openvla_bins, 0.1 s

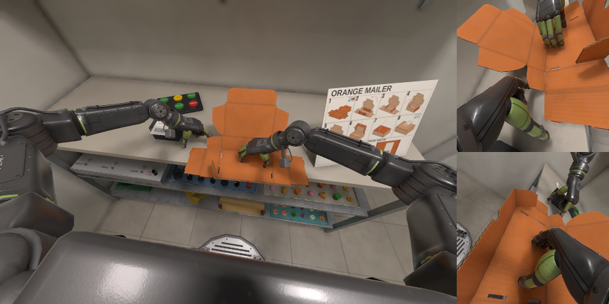R 102 42 630, -1 58 81, -96 -25 17, 80, tips 16 -2 124, 21 93 126, 4 93 125, -13 95 122, -28 96 107. L -137 -46 678, 0 60 80, -92 32 -24, 72, tips 15 12 123, 15 -106 124, 6 -43 74, -10 -40 66, -22 -39 60. Base. Head 8 54. Camera 1409, 0 -59 -81

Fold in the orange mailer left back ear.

128 128 128 128 128 128 209 128 128 128 128 128 128 128 128 128 128 128 128 128 128 128 129 131 121 128 128 128 190 128 128 128 128 128 128 128 128 128 128 128 128 128 128 128 128 128 128 128 128
